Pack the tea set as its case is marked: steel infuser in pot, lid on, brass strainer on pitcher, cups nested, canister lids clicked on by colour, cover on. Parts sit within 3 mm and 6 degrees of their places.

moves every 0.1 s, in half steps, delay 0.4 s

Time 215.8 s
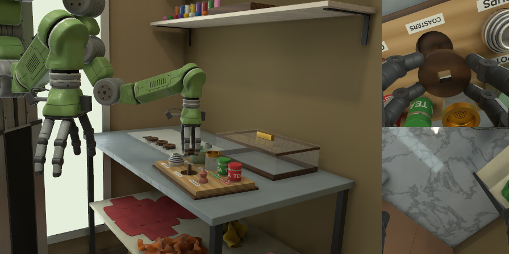C511 R439553433500600500519500598126t518426647i518574647m482574647r482426647e389516486 L502580559500600502482499598042t519528646i518470646m482470646r482529646e429532578

hold
L499500502
L500502504
L500506504
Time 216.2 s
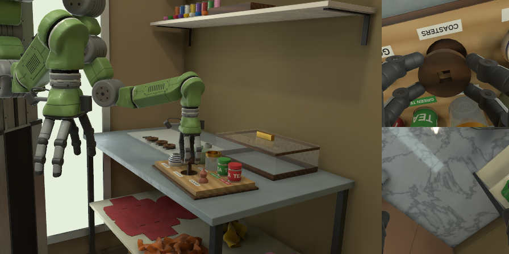C511 R439553433500600500519500598126t518426647i518574647m482574647r482426647e389516486 L502586556501600500477500597042t519528646i518470646m482470646r482529646e428533578

L500508504
L499508502
L499508502
L499508502
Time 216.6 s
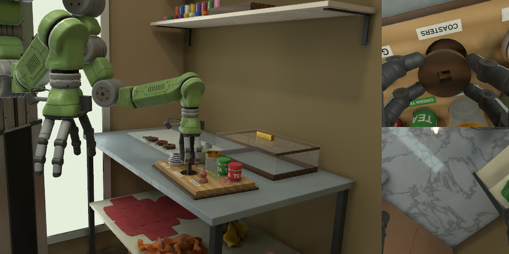C511 R439553433500600500519500598126t518426647i518574647m482574647r482426647e389516486 L502586556501600500477500597042t519528646i518470646m482470646r482529646e428533578

L497508501t500492498i500513497m500515496
L497510501
L499510502
L500508500
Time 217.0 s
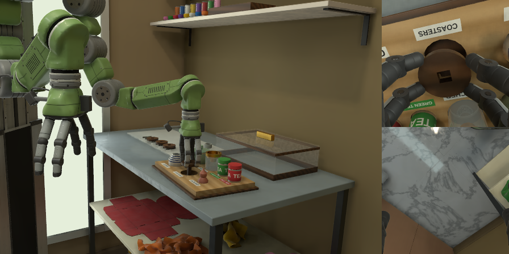C511 R439553433500600500519500598126t518426647i518574647m482574647r482426647e389516486 L502588557501600500477500597042t519528646i518470646m482470646r482529646e428533578

L500508500
L497508501
L497508501
L497510501
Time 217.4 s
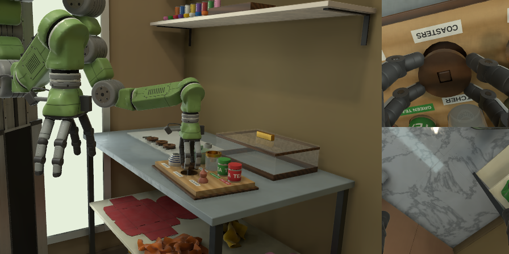C511 R439553433500600500519500598126t518426647i518574647m482574647r482426647e389516486 L502591557501600500477500597042t519528646i518471646m482470646r482529646e428534578

L499510502
L499510502
L499508502
L499508502
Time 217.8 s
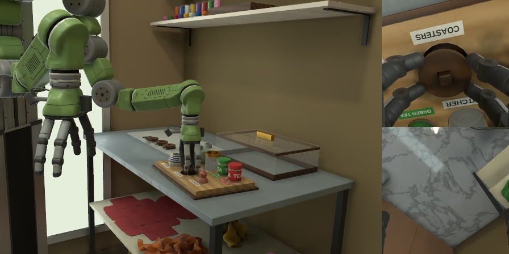C511 R439553433500600500519500598126t518426647i518574647m482574647r482426647e389516486 L503593557501600500477500597041t519528646i518471646m482470646r482529646e428534578

hold
hold
hold
Lt500494499i500509498m500510498r500490498
